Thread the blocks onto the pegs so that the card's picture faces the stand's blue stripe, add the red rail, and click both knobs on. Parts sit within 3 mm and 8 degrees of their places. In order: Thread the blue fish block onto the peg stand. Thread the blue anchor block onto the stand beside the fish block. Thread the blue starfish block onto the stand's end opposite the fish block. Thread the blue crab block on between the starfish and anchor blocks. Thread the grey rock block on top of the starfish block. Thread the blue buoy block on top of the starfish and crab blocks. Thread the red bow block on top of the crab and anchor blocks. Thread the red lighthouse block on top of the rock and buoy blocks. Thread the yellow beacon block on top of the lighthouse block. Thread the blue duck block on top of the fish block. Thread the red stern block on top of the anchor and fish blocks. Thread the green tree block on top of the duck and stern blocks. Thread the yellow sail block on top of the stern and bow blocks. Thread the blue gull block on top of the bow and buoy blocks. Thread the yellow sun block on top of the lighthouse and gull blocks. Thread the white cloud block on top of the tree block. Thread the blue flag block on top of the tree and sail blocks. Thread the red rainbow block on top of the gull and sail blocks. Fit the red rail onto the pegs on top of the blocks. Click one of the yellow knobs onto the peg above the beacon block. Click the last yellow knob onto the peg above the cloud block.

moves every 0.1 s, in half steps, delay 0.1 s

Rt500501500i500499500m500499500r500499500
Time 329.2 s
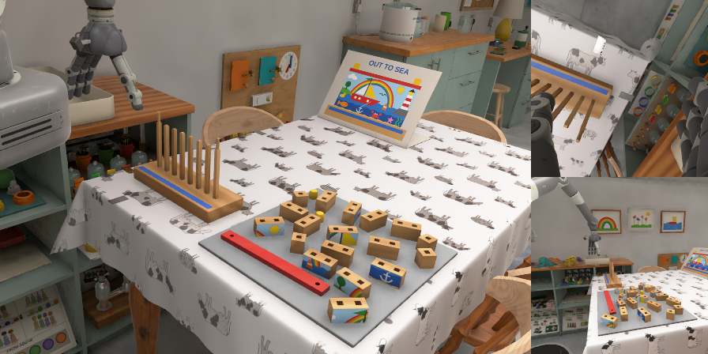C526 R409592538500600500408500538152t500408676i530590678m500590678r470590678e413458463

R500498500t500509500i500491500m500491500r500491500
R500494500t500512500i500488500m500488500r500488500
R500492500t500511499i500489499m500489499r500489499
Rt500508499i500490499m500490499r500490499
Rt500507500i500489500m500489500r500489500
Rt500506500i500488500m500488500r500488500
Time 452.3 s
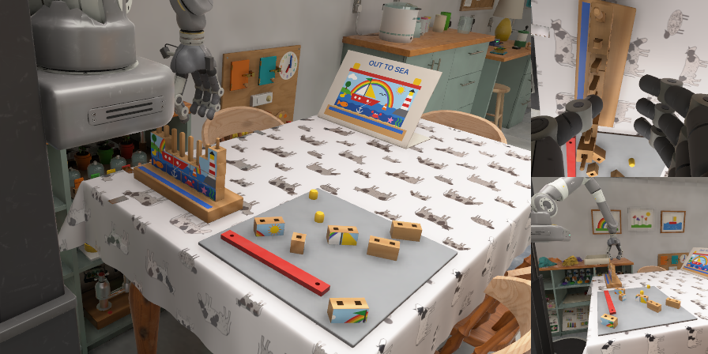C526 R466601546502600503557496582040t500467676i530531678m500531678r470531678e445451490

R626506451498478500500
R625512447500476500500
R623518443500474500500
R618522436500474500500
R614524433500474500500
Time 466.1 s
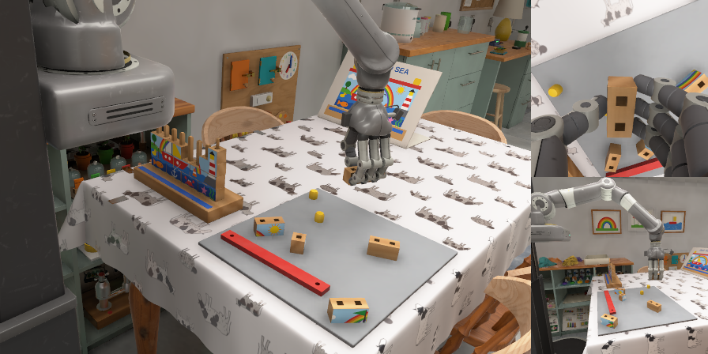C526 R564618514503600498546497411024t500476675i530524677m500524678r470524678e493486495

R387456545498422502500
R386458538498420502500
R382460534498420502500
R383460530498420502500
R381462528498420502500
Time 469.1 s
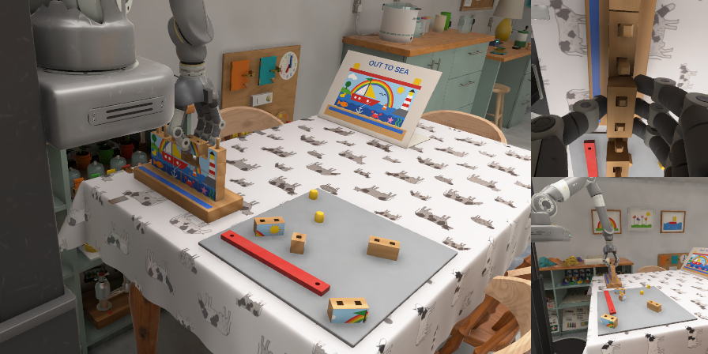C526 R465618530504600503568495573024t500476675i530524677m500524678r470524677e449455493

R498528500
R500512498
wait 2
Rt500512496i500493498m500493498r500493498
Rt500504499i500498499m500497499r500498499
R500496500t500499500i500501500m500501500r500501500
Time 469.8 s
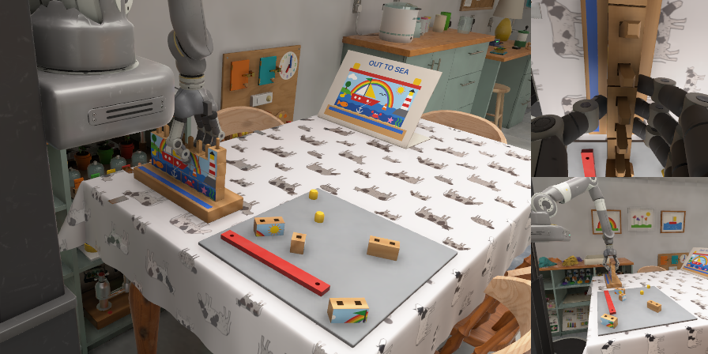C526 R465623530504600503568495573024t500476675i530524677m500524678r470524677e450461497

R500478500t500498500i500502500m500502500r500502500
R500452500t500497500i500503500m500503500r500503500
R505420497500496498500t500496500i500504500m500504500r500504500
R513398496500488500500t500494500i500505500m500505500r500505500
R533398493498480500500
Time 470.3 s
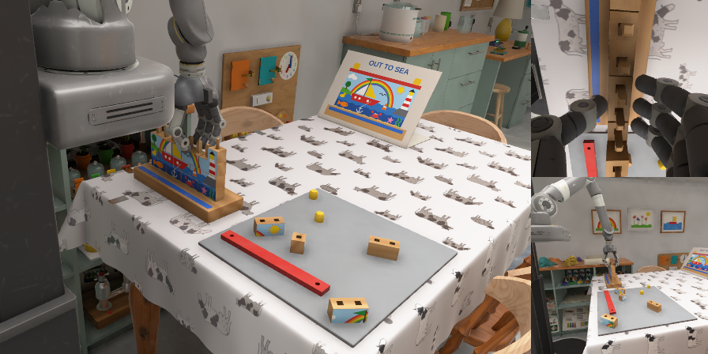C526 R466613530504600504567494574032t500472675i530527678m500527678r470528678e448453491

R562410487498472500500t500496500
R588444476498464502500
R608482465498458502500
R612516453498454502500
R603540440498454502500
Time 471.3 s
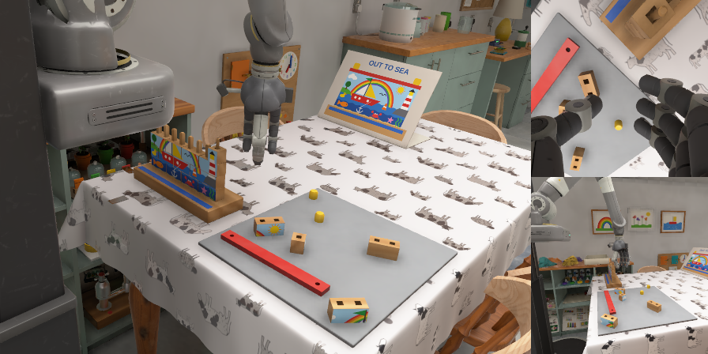C526 R507610505500600503498497600041t500467675i530531678m500531678r470531678e488450471

R531578438500474500500
R518564460500486498500
R509548477500494498500
R503524490
R500506498
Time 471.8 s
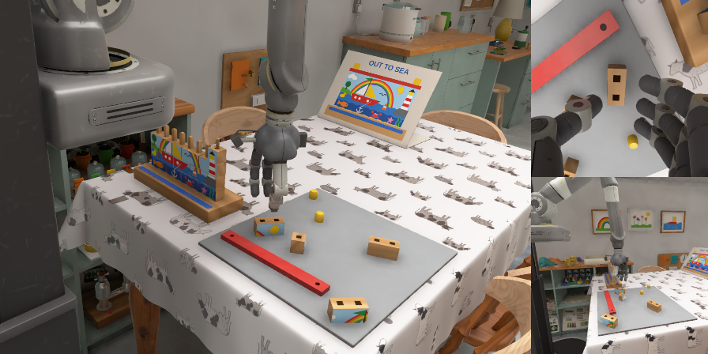C526 R515630491499600503477497597041t500467675i530531678m500531678r470531678e504464471

hold
hold
R500526500t500501500m500499500
R500550500t500508498i500496499m500496499r500496499
R500558500t500503500i500499500m500498500r500499500
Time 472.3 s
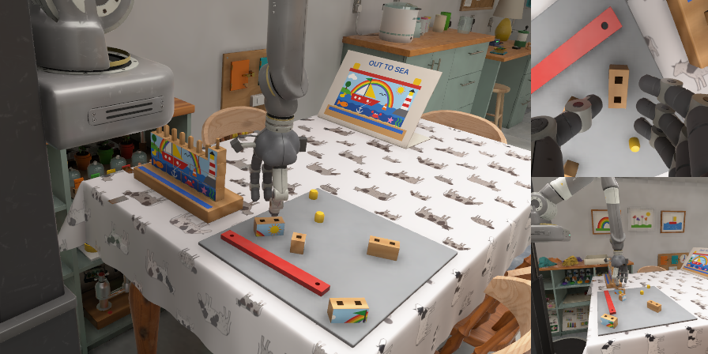C526 R515633491499600503478497597041t500467675i530531678m500531678r470531678e505467472

R502554500t500509498i500495499m500495499r500495499
R500544500t500497502i500500501m500501501r500500501
R500532500t500501502i500498501m500497501r500498501
R500516500t500502502i500497501m500496501r500497501
R498506498t500504500i500495500m500495500r500495500
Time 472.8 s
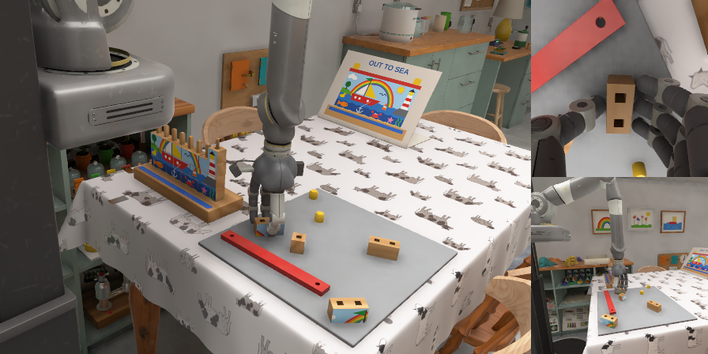C526 R515646491499600503478497597034t500471676i530528678m500528678r470528678e508479478

Rt500501500i500499500m500499500r500499500
R500500500t500506498i500498499m500497499r500498499
Rt500512496i500495498m500493498r500495498
Rt500517494i500492498m500491497r500492498
R500496500m500491497
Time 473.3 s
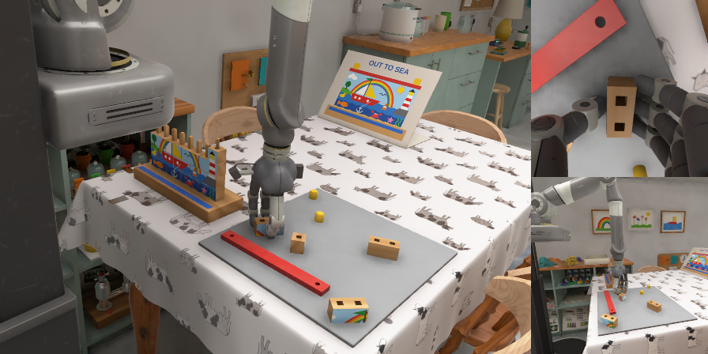C526 R515647491499600503478497597026t500475676i530525678m500524678r470525678e508480478

R500476500i500492498m500490497r500492498
R500450500500502500500t500514495m500491497
R499418504500506500500t500513495i500493498r500493498
R495394507500514500500t500512496
R489382521500526500500m500492498
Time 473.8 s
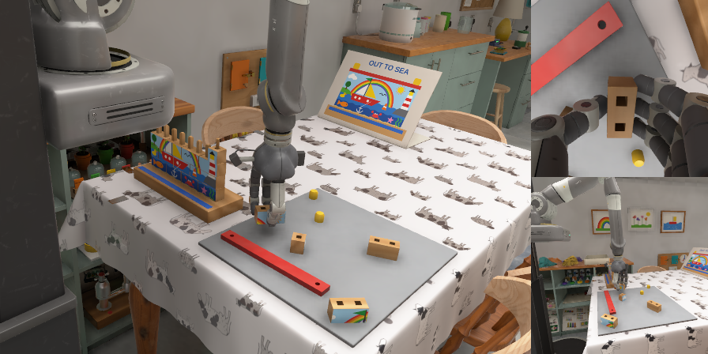C526 R515636491500600503480497598025t500476675i530524678m500524678r470524678e505470474

R481382538498538502500r500494498
R470392556498546502500i500494498
R460402571500552502500t500511496
R446416579500554500500
R434430582500554500500
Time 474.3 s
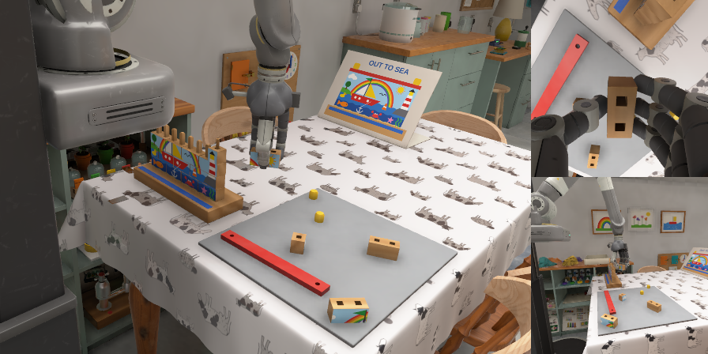C526 R508605503501600503517497598025t500476675i530524678m500524678r470524678e485446468

R414450577500552500500e399476528
R402466565500548500500e401484527
R396484548500540500500e414492522
R396500534500532500500e427498520
R422514521502520500500e449506521
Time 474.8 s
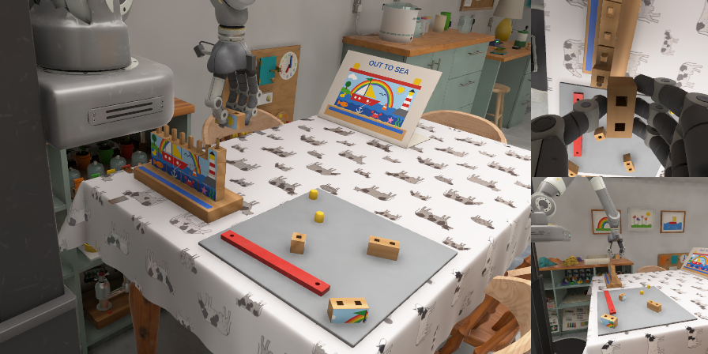C526 R484593522503600503560496580025t500476675i530524678m500524678r470524678e458440474

R450520511502508500500e471510520
R477516503500502502500
hold
hold
R500498500
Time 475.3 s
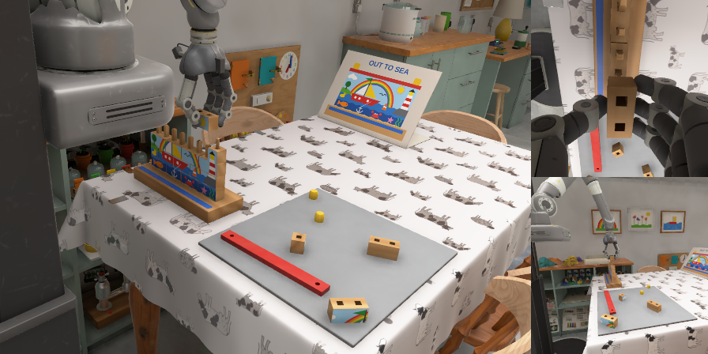C526 R472596525503600503568496573025t500476675i530524678m500524678r470524678e450441479

R500500500
R498516500
R498536500500500498500
R498542500
R498538502
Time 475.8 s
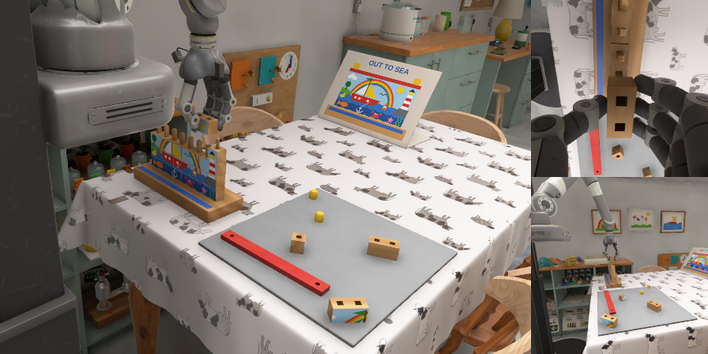C526 R471600525503600503568496573025t500476675i530524678m500524678r470524678e450444481

R500530500
R500524498
R500528498
R502534498
R502532498
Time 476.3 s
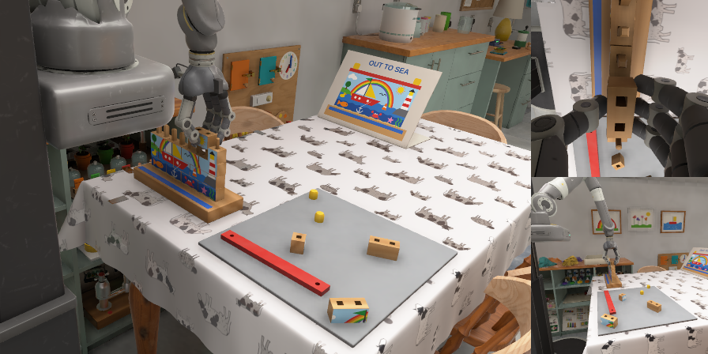C526 R471609525503600503568496573025t500476675i530524678m500524678r470524677e452449487

R500524498
R500512498
R500504498
hold
hold
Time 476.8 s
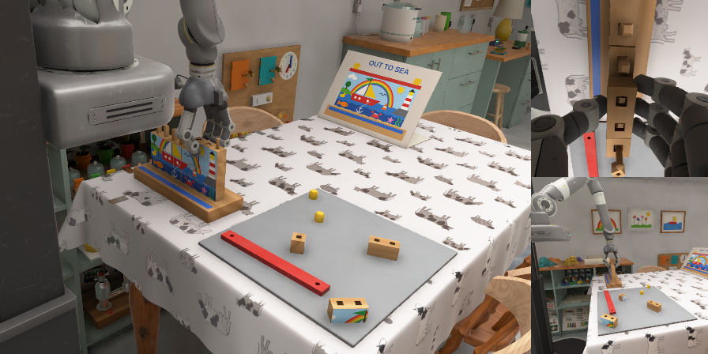C526 R471615524503600503568496573025t500476675i530524678m500524678r470524677e454453491

Rt500507498i500496499m500495499r500496499
Rt500501500i500499500m500499500r500499500
Rt500499500i500501500m500501500r500501500
Rt500498500i500502500m500502500r500502500
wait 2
R500488500t500494500i500506500m500505500r500506500
R500466500t500493500
R504442499500498500500i500504500r500504500
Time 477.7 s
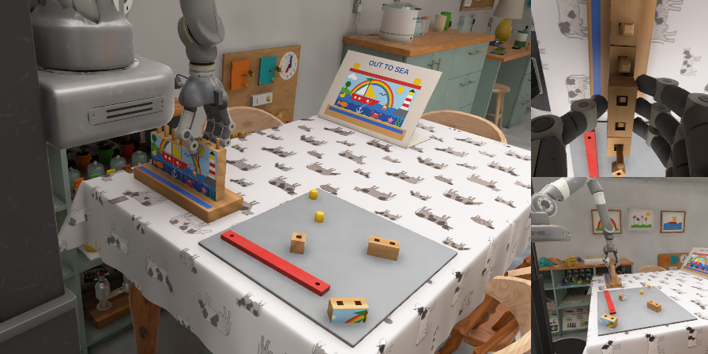C526 R471614524503600503568496573031t500472676i530528678m500527678r470527678e454453490

R515422496500490500500
R538424491500476500500
R571446482500458500500
R592476475498442502500
R595502471498436502500
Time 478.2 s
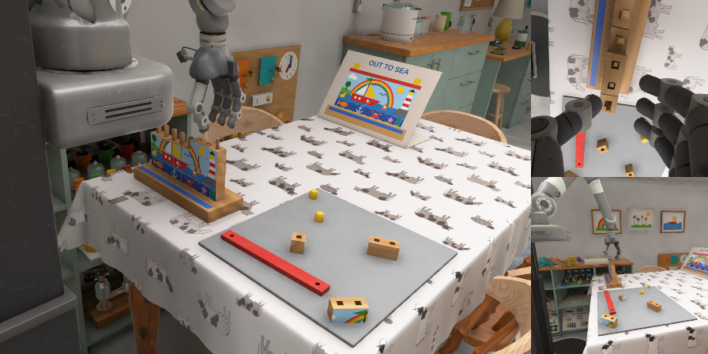C526 R480596522503600504553495585041t500466676i530532678m500531679r470531678e458441476

R591516468498432500500
R586526462500426500500
R583534453500420500500
R578540444500418500500
R571542441500418500500
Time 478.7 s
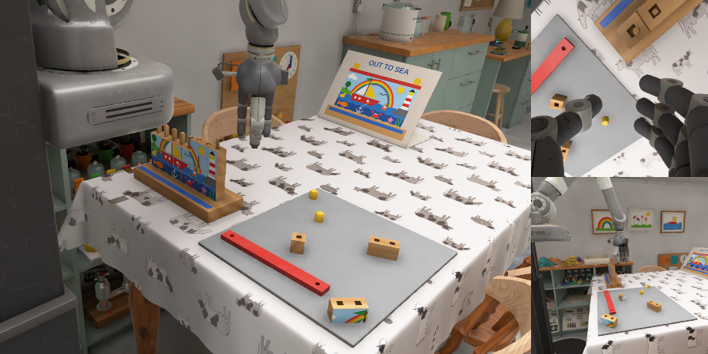C526 R505601512500600504485496599041t500466676i530532678m500531679r470531678e483445468

R561546436500418500500
R556550429500420498500
R554556421500420498500
R548560414498420498500
R542560417500432498500
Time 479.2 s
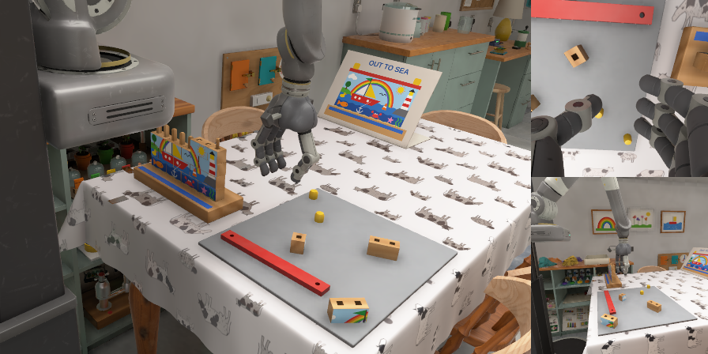C526 R523615493497600502419497558041t500466676i530532678m500531679r470531678e506456456

R535558426500448500500
R524550445500468500500
R515540466500486498500
R506522485498496498500
hold
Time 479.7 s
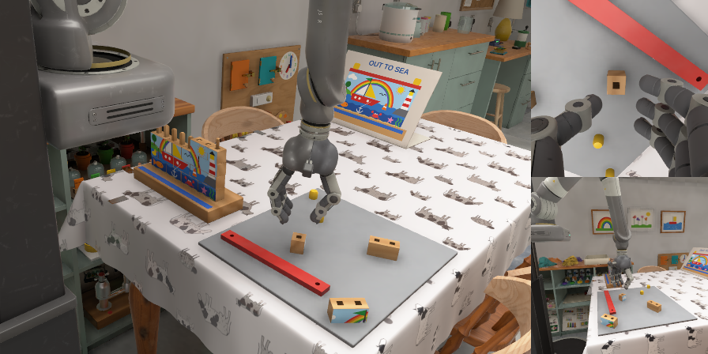C526 R531630476497600501402497519041t500466676i530532678m500531679r470531678e519467448

hold
hold
R500524498m500499499
R500550498t500504499i500498500m500497499r500498500
R500558500t500502500m500499500
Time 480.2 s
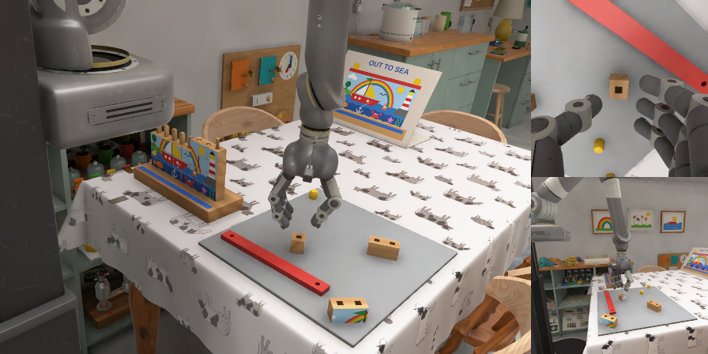C526 R531633475497600500402497518041t500466676i530532678m500531678r470531678e520469450

R500554502t500505499i500498500m500497500r500498500
R500544500t500499500i500501500m500501500r500501500
R500532500t500503500i500496500m500496500r500497500
R502516498t500504500m500495500r500496500
R500506500i500496500
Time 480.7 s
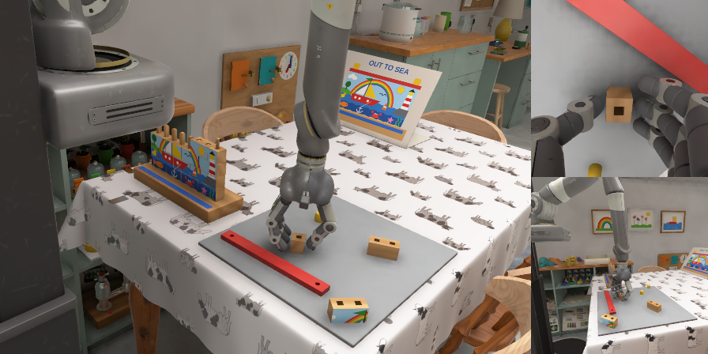C526 R532646475497600500402497519036t500469675i530530678m500529678r470530678e523481456

Rt500504500i500496500m500496500r500496500
Rt500501500i500499500m500499500r500499500
Rt500511497i500495499m500494499r500495499
Rt500520492i500491497m500489496r500491497
R500496500t500521492i500490497m500488496r500490497
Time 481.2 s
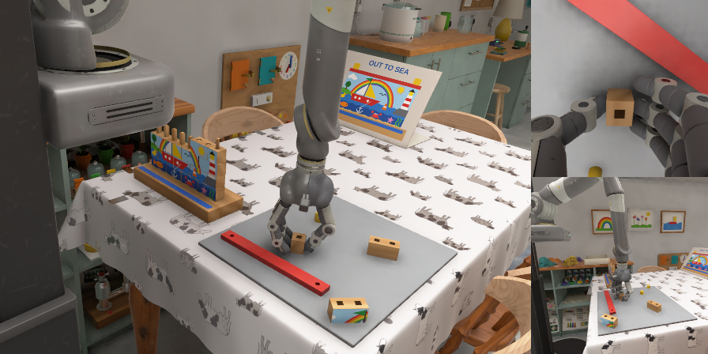C526 R532647475497600500402497519027t500474675i530524678m500524678r470524678e523481457

R498474500t500517494i500492498m500484495r500492498
R498452502t500510497i500497500m500484496r500497500
R496444512t500505499i500500501m500485496r500501501
R490444527500504500500t500501500i500503501m500487496r500504501
R478446557500516500500t500499500i500505501m500488497r500505501
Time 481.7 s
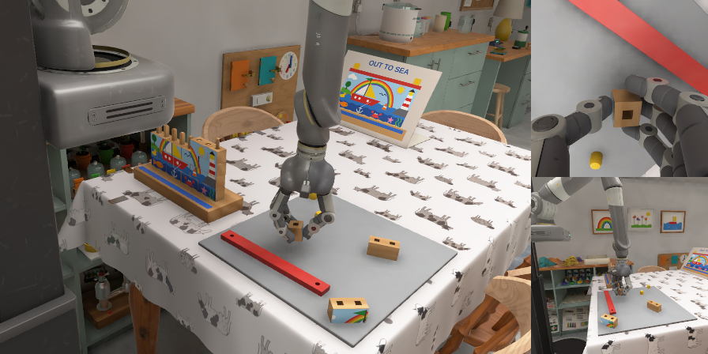C526 R531638476498600500402498519024t500481674i530515675m500529679r470515675e521474454

R464448584500530502500t500499501i500505502m500490498r500505502
R453450603500544502500t500499500i500504501m500492498
R448450610500554500500
R442452609500560500500t500501500i500502500r500502500e428470567
R438454608500564502500t500501500m500495499e424474564
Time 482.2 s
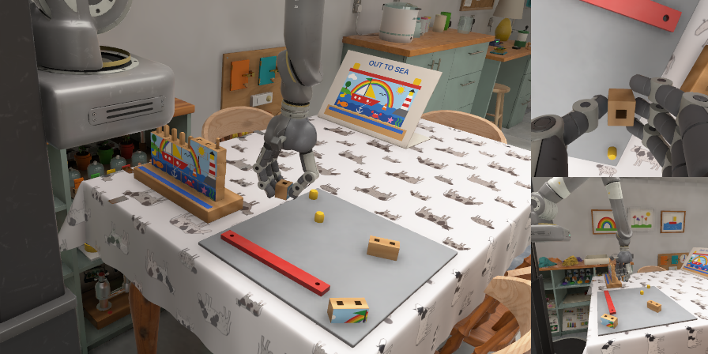C526 R521624499498600501413498550026t500475675i530520677m500525678r470521678e508463464

R433456604500568502500t500503499m500494498e421476560
R425458601502572500500t500505499i500499500r500499500
R416458593502574500500t500506498m500493498
R407460586500576500500t500507498i500498500r500498500
R400460579500576500500t500506498i500499500
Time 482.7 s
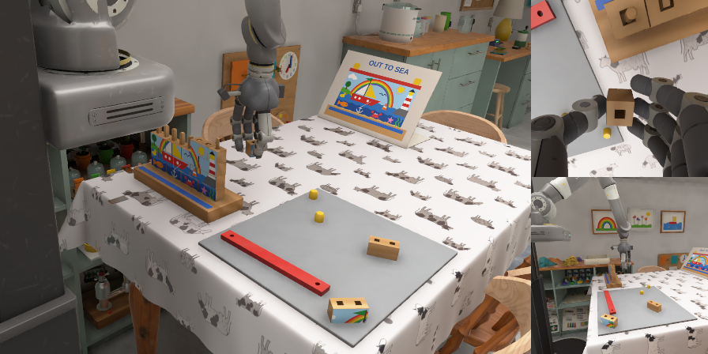C526 R500611528499600503464497593026t500475676i530521677m500524678r470521677e484456481

R393462570502574500500t500505499m500494499
R390464561502570500500t500503499i500501500r500501500
R386466553500566500500t500502499m500494498
R380468546500560500500t500501500i500502501m500495499
R379470542500556500500t500501500r500502501
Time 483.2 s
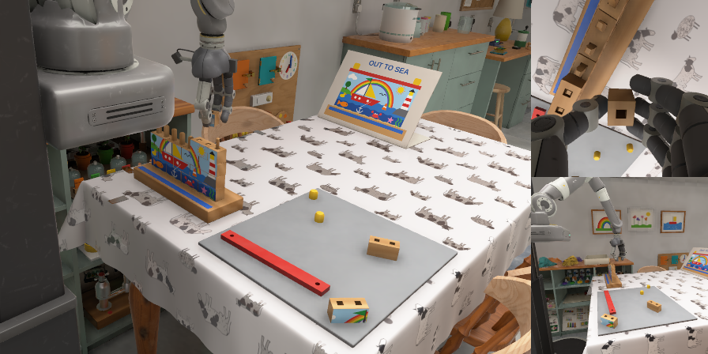C526 R470601547501600504534496594026t500475676i530521677m500525679r470521677e453451489

R386476536500546500500t500502499i500501500m500494498r500501500
R395484530500534500500t500503499
R420496521500520500500m500495499
R450504513500508500500t500504499m500495499
R477504507t500506499i500499500r500499500
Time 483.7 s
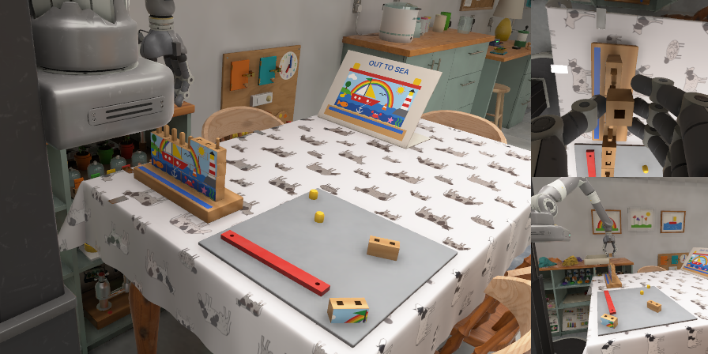C526 R440596556503600503567496574026t500474676i530522677m500523678r470522677e429452490

R494500501m500494498
R500500498502500500500
Rt500504499
Rt500502499m500494498
R502502500t500501499i500501500m500495498r500501500
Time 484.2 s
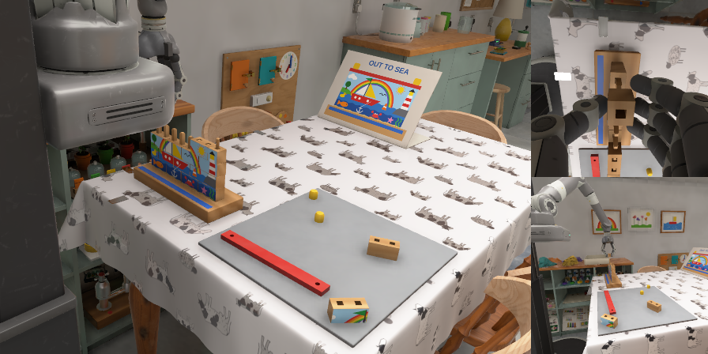C526 R437596556503600503568496573026t500475676i530521677m500524679r470521677e427453490

R500514500498502500500t500501500m500496499
R500530500
R500540500t500503499m500495499
R500540500t500504499
R500532498
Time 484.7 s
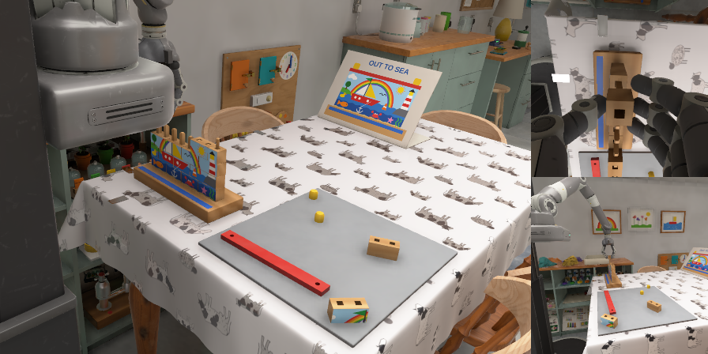C526 R437602556503600502568496573027t500474676i530522677m500524679r470522677e427456493

R500526500
R498528500t500503499m500496499
R500534500
R500532500t500502499
R498524500
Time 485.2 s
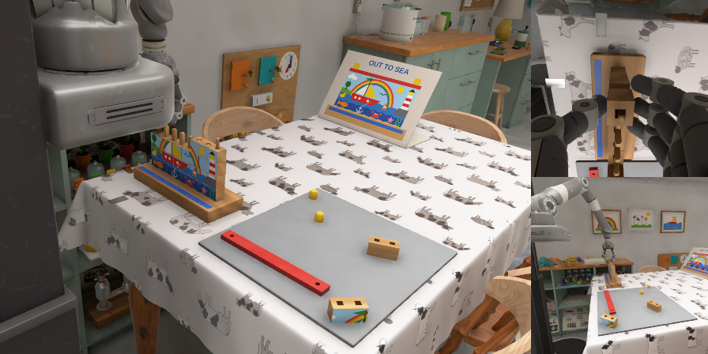C526 R437611556503600502568496573026t500474676i530522677m500524679r470522677e427462497

R500512500
R500504500t500503499m500495498
Rt500504499i500499500m500494498r500499500
Rt500505499
hold
Rt500504499m500495499
Rt500501500m500498500
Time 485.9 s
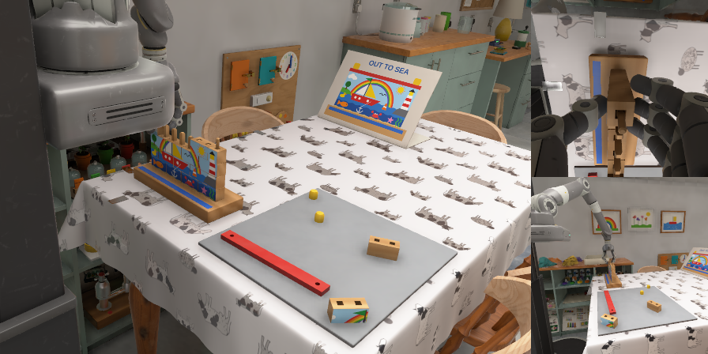C526 R437615557503600502569496573027t500475676i530521677m500525679r470521677e427464499

R500498500t500499500i500501500m500501500r500501500
Rt500497500i500503500m500502500r500503500
Rt500497500i500504500r500504500
Ri500503500r500503500
Ri500502500m500501500r500502500
hold
R500496498t500496500i500505501m500504500r500505501
R500476498t500495500i500507501m500505499r500506501
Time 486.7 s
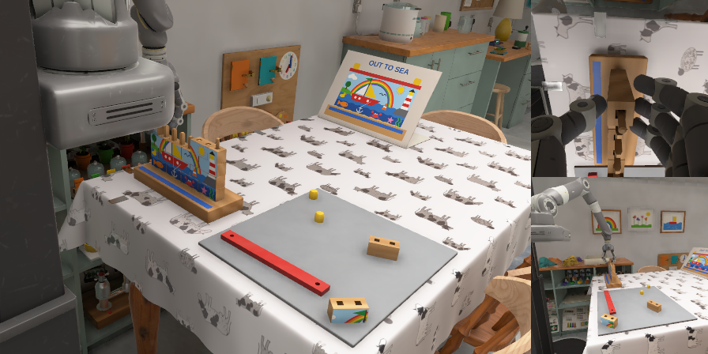C526 R437614557503600502568496573032t500472676i530525677m500527679r470525677e427464499

R500450498t500495500
R507420491i500503500r500503500
R519402476500498498500
R543410450500492500500
R565432424498488500500
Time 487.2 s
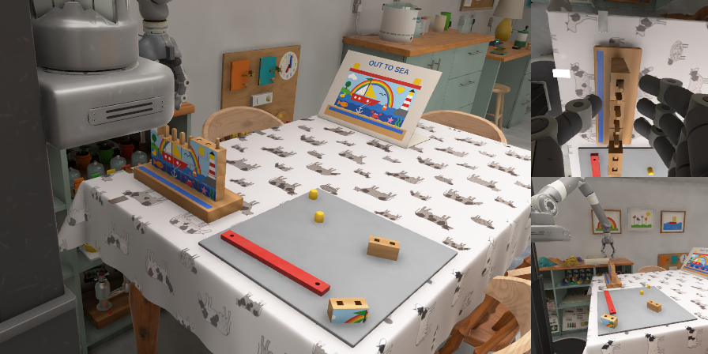C526 R440595553503600504567495574042t500466676i530531678m500532678r470531678e428452490

R582458408498486500500
R585480399498486500500
R585496397498484500500
R587506397498482500500
R587514397498480500500
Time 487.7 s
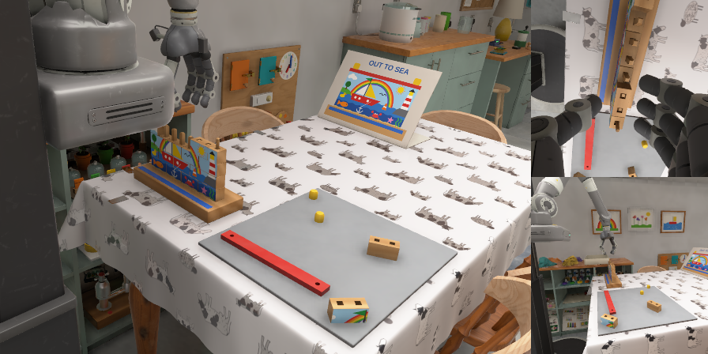C526 R463588526503600504556495583042t500466676i530531678m500532678r470531678e442437473

R585518399498480502500
R580520404498480500500e556494476
R575522412498480500500e551498481
R570524415498482500500
R570526417498482500500
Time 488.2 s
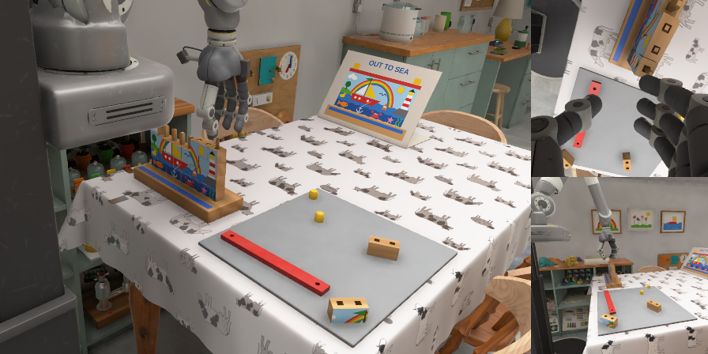C526 R485593500501600504538496592042t500466676i530531678m500532678r470531678e460434464

R572528415498480500500e568510477
R578530408500480500500e570514477
R578534406500480500500e574520474
R575534412498480500500e575522472
R570532417498480500500e571524466
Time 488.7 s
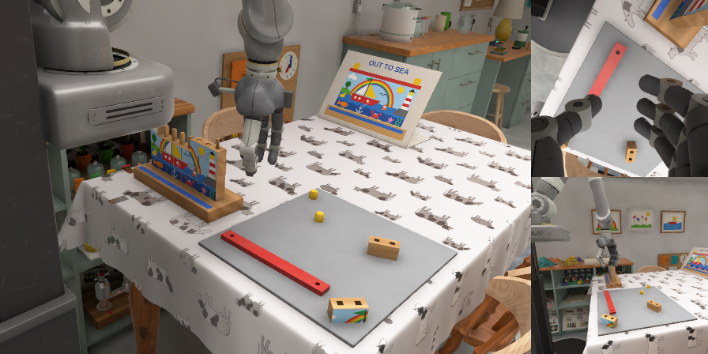C526 R506602475500600503520497598042t500466676i530531678m500532678r470531678e480437457

R570534419500482498500e575526454
R569536415500482498500
R573538411498482498500
R578542408498482500500
R580546406500484500500
